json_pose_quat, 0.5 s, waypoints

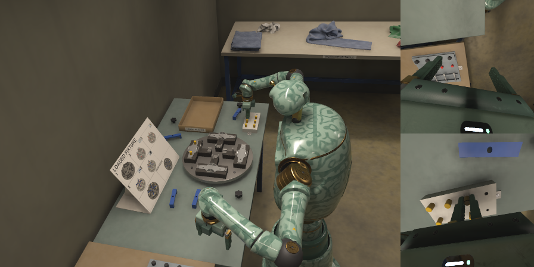R 363 -597 867, -2 -1 -100, 0 -100 1, 13. L 341 451 1045, 0 0 -100, -94 34 0, 110. Base. Camera 106 1190 2126, 25 -76 -61, -97 -24 -9
{"right": {"position": [0.363, -0.597, 0.867], "rotation": [0.004, 1.000, 0.000, -0.010], "gripper": 0.013}, "left": {"position": [0.341, 0.451, 1.045], "rotation": [0.002, -0.573, 0.820, 0.000], "gripper": 0.110}, "base": [0.000, 0.000, 0.000]}

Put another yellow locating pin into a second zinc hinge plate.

{"right": {"position": [0.399, -0.539, 0.922], "rotation": [0.004, 1.000, 0.000, -0.009], "gripper": 0.000}}
